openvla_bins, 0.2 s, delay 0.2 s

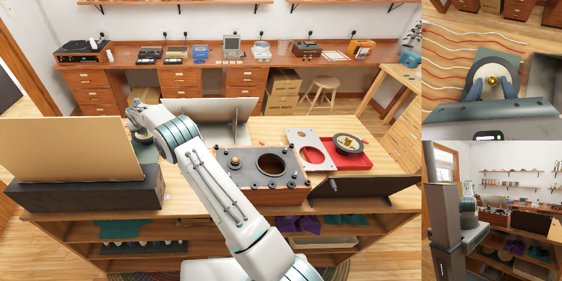R -321 -49 976, -20 25 95, 93 -26 27, 41. Base. Head -3 45. Camera 737, 0 -71 -70

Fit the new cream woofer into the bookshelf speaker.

128 128 128 128 128 128 3 128 128 128 128 128
